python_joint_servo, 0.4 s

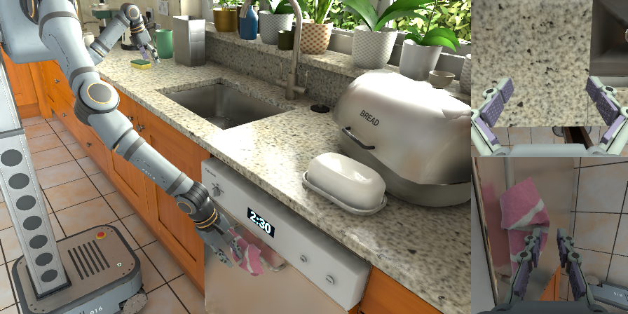R joints -8 50 34 91 -28 -155, 291 -717 695, 38 -24 -89, -92 0 -39, 24. L joints 19 1 113 1 -112 0, 535 217 1008, 34 0 -94, 0 -100 0, 106. Torso joints 776. Camera -155 -1275 1405, 55 68 -48, 79 -61 3
right.servo_j([-0.135, 0.866, 0.591, 1.589, -0.495, -2.703])
right.gripper.move(0.024)
left.servo_j([0.338, 0.009, 1.972, 0.011, -1.959, 0.005])
left.gripper.move(0.106)
torso.move(0.776)

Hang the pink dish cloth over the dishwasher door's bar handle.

right.servo_j([-0.311, 0.935, 0.759, 1.631, -0.460, -2.580])
right.gripper.move(0.030)
left.servo_j([0.337, 0.009, 1.974, 0.011, -1.959, 0.005])
